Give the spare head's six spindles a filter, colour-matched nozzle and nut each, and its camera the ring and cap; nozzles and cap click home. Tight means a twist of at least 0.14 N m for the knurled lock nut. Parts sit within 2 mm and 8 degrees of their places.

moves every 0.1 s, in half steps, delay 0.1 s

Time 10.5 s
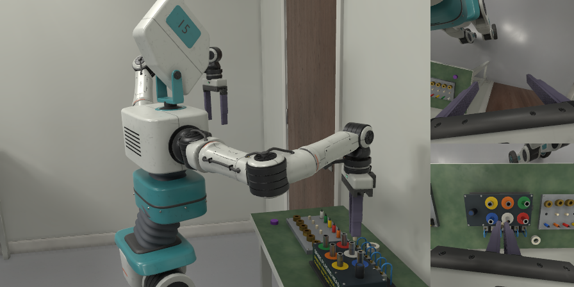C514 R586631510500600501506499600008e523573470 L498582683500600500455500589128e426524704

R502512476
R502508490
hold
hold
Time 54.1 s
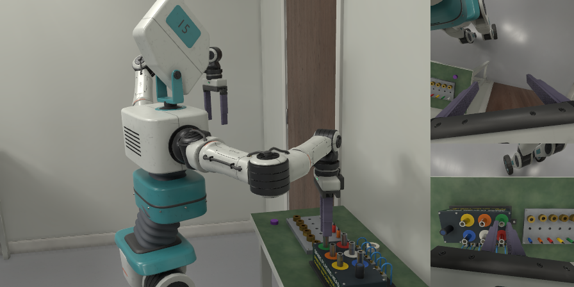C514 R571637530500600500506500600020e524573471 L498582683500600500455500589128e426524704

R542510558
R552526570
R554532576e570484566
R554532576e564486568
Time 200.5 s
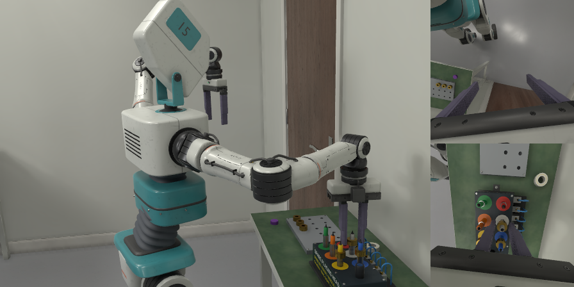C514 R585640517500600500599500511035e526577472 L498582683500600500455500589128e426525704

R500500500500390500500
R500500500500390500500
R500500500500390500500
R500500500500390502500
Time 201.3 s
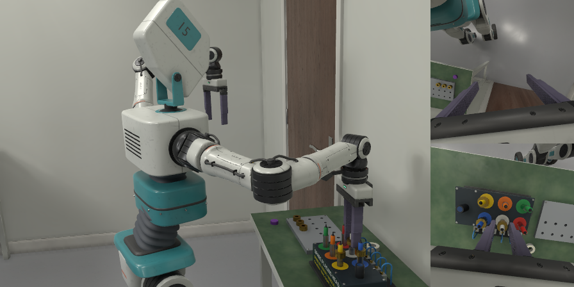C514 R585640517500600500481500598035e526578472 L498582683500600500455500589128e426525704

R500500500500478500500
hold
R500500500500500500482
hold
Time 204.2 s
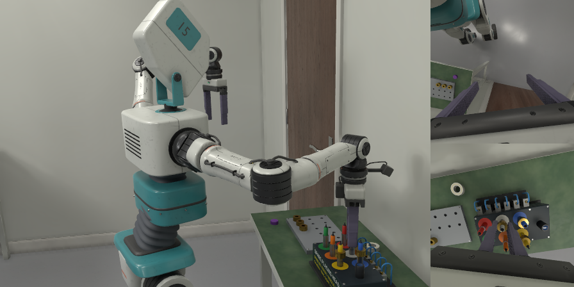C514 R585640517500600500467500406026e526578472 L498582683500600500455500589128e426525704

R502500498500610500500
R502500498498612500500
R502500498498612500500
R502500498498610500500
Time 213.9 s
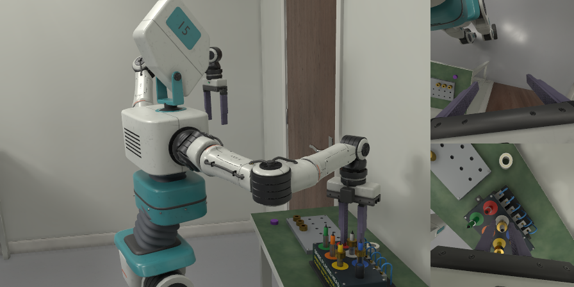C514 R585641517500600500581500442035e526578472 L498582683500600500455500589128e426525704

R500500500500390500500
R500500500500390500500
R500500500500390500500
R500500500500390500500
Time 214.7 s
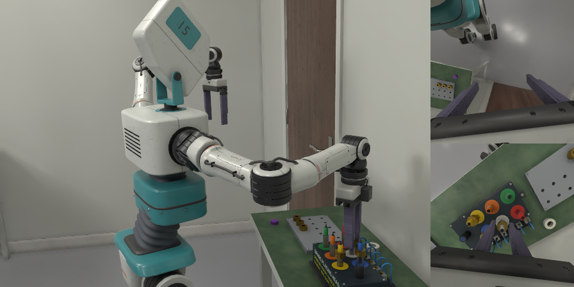C514 R585641517500600500552500586035e526579472 L498582683500600500455500589128e426525704

R500500500500390500500
R500500500500390500500
R500500500500396500500
R500500500500436500500
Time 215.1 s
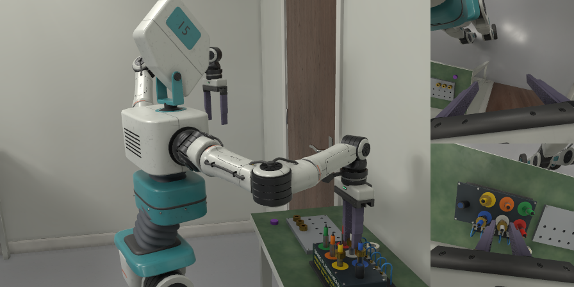C514 R585641517500600500472500596035e526579472 L498582683500600500455500589128e426525704

R500500500500478500500e500494498
R500500500500496500500
R500500500500500500482
hold
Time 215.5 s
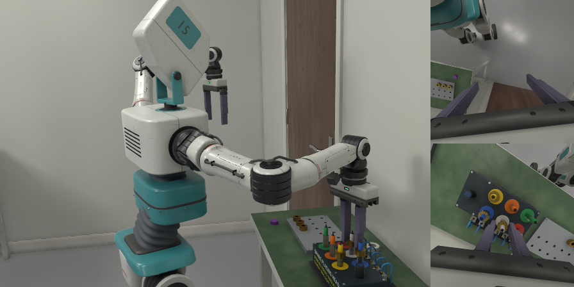C514 R585640517500600500454500589035e526578472 L498582683500600500455500589128e426524704

R500500500
hold
hold
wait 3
R500500500500546500500
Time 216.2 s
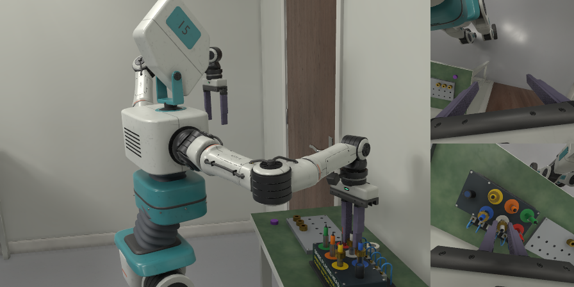C514 R585641517500600500455500589026e526578472 L498582683500600500455500589128e426524704

R500500500500592500500
R500500500500608500500
R500500500500604500500
R500500500500580500500
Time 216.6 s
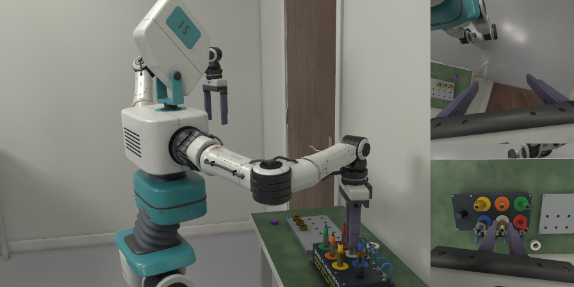C514 R585641517500600500516500599026e526578472 L498582683500600500455500589128e426524704

R500500500500552500500
R500500500500540500500
R500500500500536500500
R500500500500536500500
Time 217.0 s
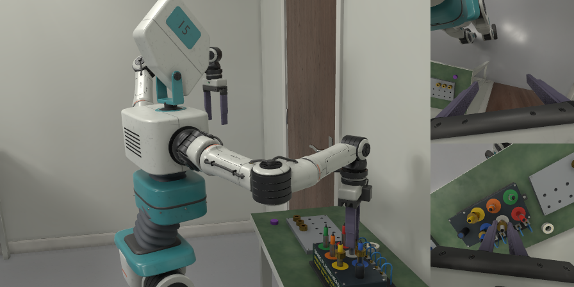C514 R585641517500600500554500584026e526578472 L498582683500600500455500589128e426524704

R500500500500536500500
R500500500500536500500
R500500500500536500500
R500500500500536500500
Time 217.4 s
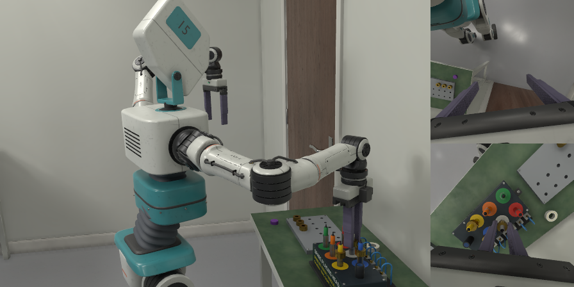C514 R585641517500600500575500566026e526578472 L498582683500600500455500589128e426524704

R500500500498536500500
R500500500498536500500
R500500500500542500500
R500500500500568500500
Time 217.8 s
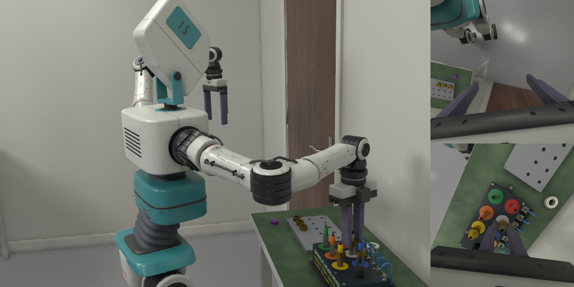C514 R585641517500600500590500543026e526578472 L498582683500600500455500589128e426524704

R500500500500594500500
R500500500500606500500
R500500500500604500500
R500500500500580500500
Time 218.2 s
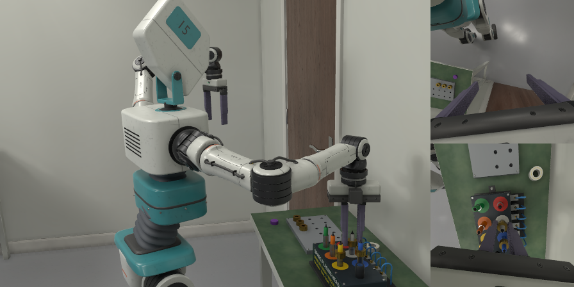C514 R585641517500600500597500475026e526578472 L498582683500600500455500589128e426524704

R502500500500552500500
R502500500500540500500
R502500500500538500500
R502500500500536500500
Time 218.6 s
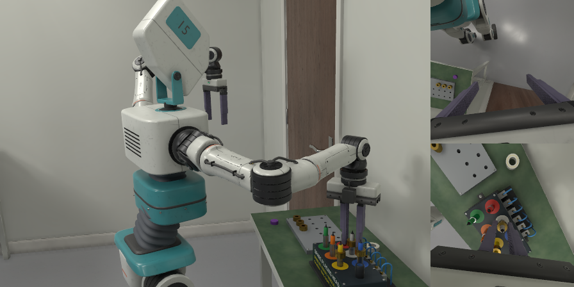C514 R585641517500600500579500439026e526579472 L498582683500600500455500589128e426524704

R502500500500536500500
R500500498500538500500
R500500498500538500500
R500500498500538500500
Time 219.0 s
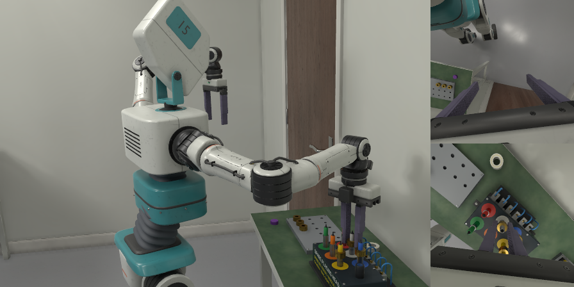C514 R585641517500600500560500420026e526579472 L498582683500600500455500589128e426524704

R500500498498538500500
R500500498498538500500
R500500500500542500500
R500500500500490500500
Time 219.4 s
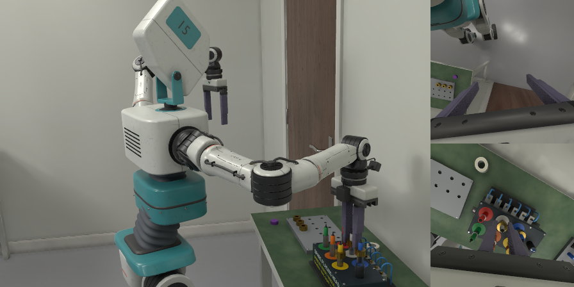C514 R585641517500600500536500407026e526579472 L498582683500600500455500589128e426524704

hold
hold
hold
hold
R500500500500544500500
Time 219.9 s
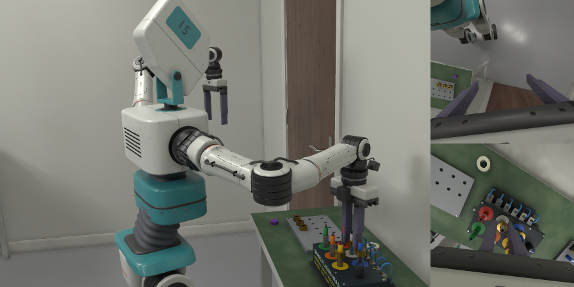C514 R585641517499600500543500410025e526579472 L498582683500600500455500589128e426524704

R500500500500592500500
R500500500500612500500
R500500500500604500500
R500500500498566500500
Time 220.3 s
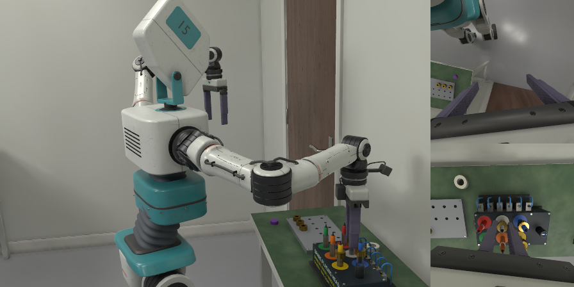C514 R585641517499600500483500401027e526579472 L498582683500600500455500589128e426524704

R500500500498526500500
R500500500500506500500
hold
hold
R500500500500502500511
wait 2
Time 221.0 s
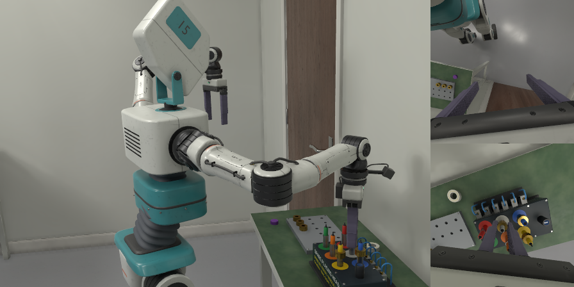C514 R585641517499600499464499407026e526579472 L498582683500600500455500589128e426524704

hold
hold
hold
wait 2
R500486500
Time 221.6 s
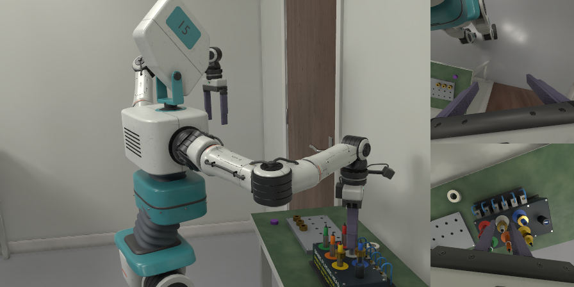C514 R585641517499600500463499407037e526579472 L498582683500600500455500589128e426524704

R500468500
R500452500
R500446502500496500500
R496454518500484500500
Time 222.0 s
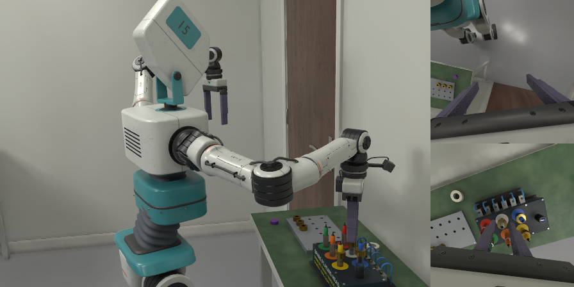C514 R585635517499600500463499407037e527579472 L498582683500600500455500589128e426524704

R492472536502472500500
R486488554502466500500
R480500570500464500500
R478508578500464500500e534524532
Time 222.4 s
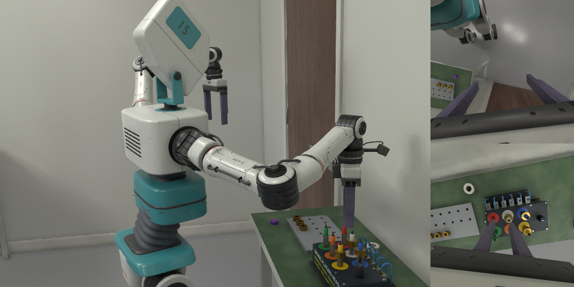C514 R583628524500600501480500402037e531583476 L498582683500600500455500589128e426524704

R480514578500464500500e532512530
R480520576500464500500e532510532
R480526576500466500500e532512534
R480530574502466500500e530512536
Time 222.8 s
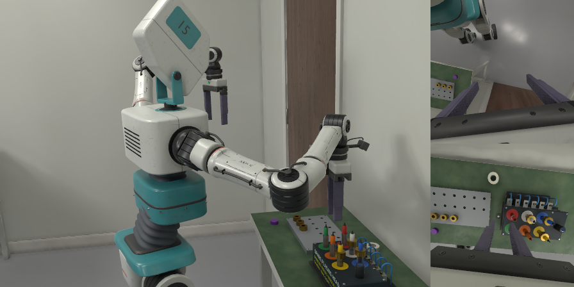C514 R579630541500600500508500400037e538587483 L498582683500600500455500589128e426524704

R480532572502464500500e528518538
R480534572500464500500e528514538
R480534572500466500500e528512540
R482534572502466500500
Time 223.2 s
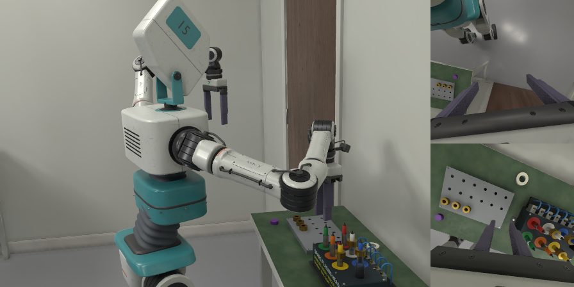C514 R574637557500600499534499406037e545590491 L498582683500600500455500589128e426524704

R482536572502464500500
R480536572500464500500
R480534570500466500500
R484530564502466500500
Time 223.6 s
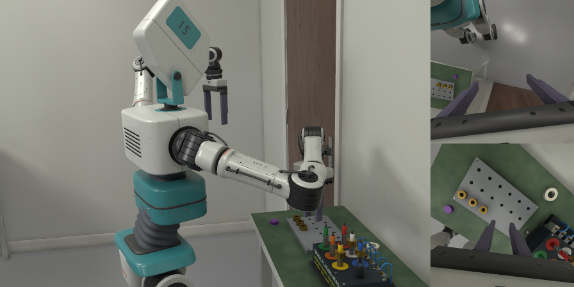C514 R570645573500600500558500418037e550595503 L498582683500600500455500589128e426524704

R486528554502464500500
R488528542500464500500
R492524532500464500500
R496518520502466500500
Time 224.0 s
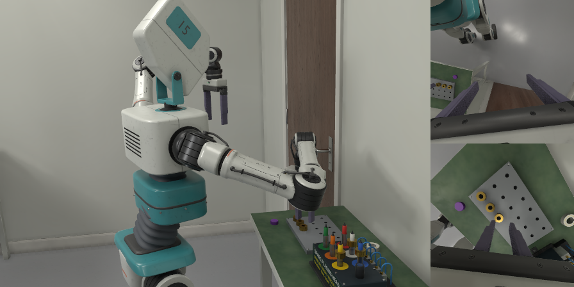C514 R567652585500600499577500437037e553599513 L498582683500600500455500589128e426524704

R498512508502468500500
R498506502500480500500
hold
hold
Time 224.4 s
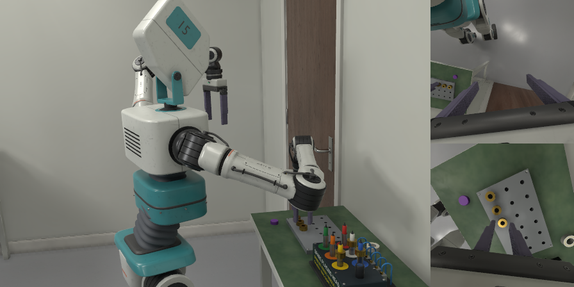C514 R566655587500600500589500455037e554600515 L498582683500600500455500589128e426524704

R500500500
R500502500
R502510500
R504518500
R502522500
